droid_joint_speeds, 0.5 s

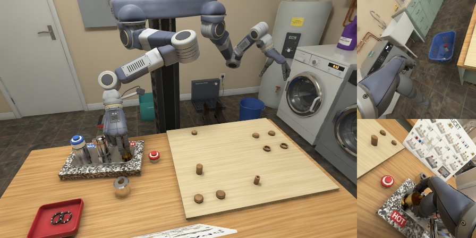R joints -20 87 112 112 -39 -70 -97, 433 -377 72, 0 0 -100, 98 -19 0, 33, tips 13 22 124, 24 70 125, 6 71 125, -10 43 56, -22 41 51. L joints 99 48 -67 128 36 -102 35, 348 425 168, 0 0 -100, -80 -60 0, 96, tips 15 12 123, 21 -106 124, 4 -106 125, -13 -107 122, -28 -104 102. Torso joints 562. Base. Camera 1005 -417 539, -76 34 -55, 42 91 -2

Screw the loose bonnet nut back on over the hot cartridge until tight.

[-0.03, 0.01, 0.02, 0.02, 0.02, 0.06, 0.06, 0.81, 0.002, 0.000, 0.000, 0.000, 0.000, 0.000, 0.000, 0.000, 0.000, 0.000, 0.000, 0.000, 0.000, 0.000, 0.000, 0.00, 0.00, 0.00, 0.00, 0.00, 0.00, 0.00, 0.00, 0.000, 0.000, 0.000, 0.000, 0.000, 0.000, 0.000, 0.000, 0.000, 0.000, 0.000, 0.000, 0.000, 0.000, 0.000, 0.000, 0.000, 0.000, 0.000]
